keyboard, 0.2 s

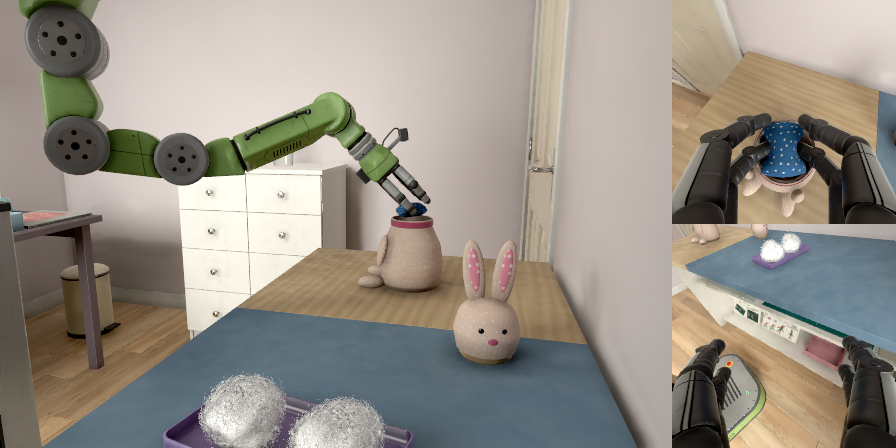R -554 253 291, 77 58 28, 31 5 -95, 126, tips 18 -74 147, 18 74 147, -18 74 147, -18 -74 147. L 167 153 1024, 69 72 5, 7 0 -100, 29, tips 18 23 147, 18 -22 147, -18 -20 146, -18 20 146. Base. Camera 334, 0 19 98, 100 1 0

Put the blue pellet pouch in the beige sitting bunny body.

L> d1 f7 z20 thumb 0 4 0 index 0 -4 0 middle 0 -9 0 ring 0 9 1
